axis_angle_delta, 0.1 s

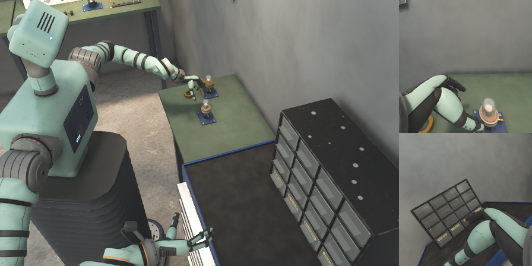R 475 -298 304, 36 91 -20, 93 -37 3, 81, tips 13 -10 103, 18 89 104, 3 90 105. L 410 451 114, 46 -35 -81, -58 -81 2, 47, tips 13 1 105, 12 -81 106, 6 -37 61. Base. Camera 564 -721 1069, -10 69 -71, 99 10 -4

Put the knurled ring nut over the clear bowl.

right position: 0.0 0.0 0.0
left position: -1.8 3.0 -0.8; rotation: 0.36 0.77 0.53 8.9; gripper: 5.1; thumb: 0.0 0.3 0.0; index: 0.0 -0.2 0.0; middle: 0.0 0.0 0.1
base: 0.0 0.0 0.0
